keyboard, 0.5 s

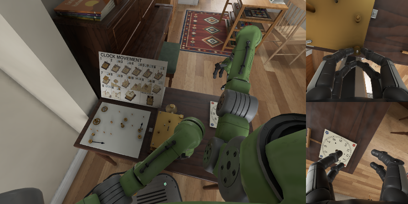R 381 544 512, 0 100 0, -21 0 98, 69, tips 18 -43 146, 18 43 147, -18 43 147, -18 -43 147. L 111 636 153, 0 100 0, 100 0 -6, 13, tips 20 15 145, 18 -15 146, -18 -4 146, -18 5 146. Base. Camera 749, 0 82 57, 100 0 0

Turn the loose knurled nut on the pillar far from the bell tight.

L> a2 w1 e11 x13 index 1 0 0
